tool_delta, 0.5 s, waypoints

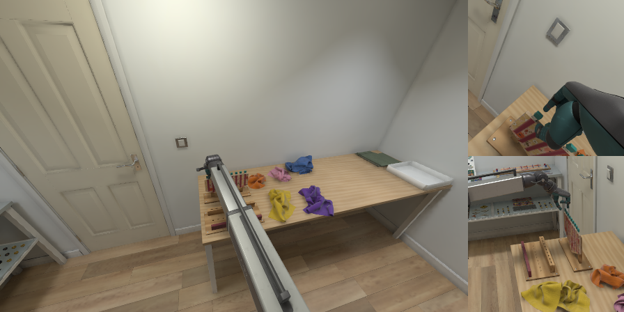R -174 660 842, -3 100 8, -35 -8 93, 10, tips 16 28 121, 15 71 123, 7 33 78, -8 30 72, -18 31 64. Base. Camera 1694, 0 51 86, 100 0 0

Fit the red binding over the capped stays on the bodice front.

R458407490509499514502t500498500i500498500m499501506r500501506l500501506 B500500500
